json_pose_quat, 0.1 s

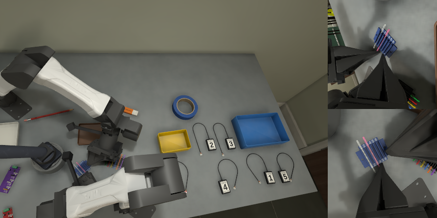R 38 -133 794, 40 20 -89, 87 -38 31, 0. L 68 -115 804, -67 -24 -70, 70 10 -71, 0. Camera -8 -309 1578, 48 13 -87, 56 -80 19
{"right": {"position": [0.038, -0.133, 0.794], "rotation": [0.034, 0.800, 0.554, 0.228], "gripper": 0.000}, "left": {"position": [0.068, -0.115, 0.804], "rotation": [0.201, -0.583, -0.715, 0.331], "gripper": 0.000}}

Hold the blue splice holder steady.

{"right": {"position": [0.037, -0.133, 0.794], "rotation": [0.041, 0.801, 0.550, 0.234]}, "left": {"position": [0.068, -0.114, 0.804], "rotation": [0.201, -0.582, -0.715, 0.330]}}
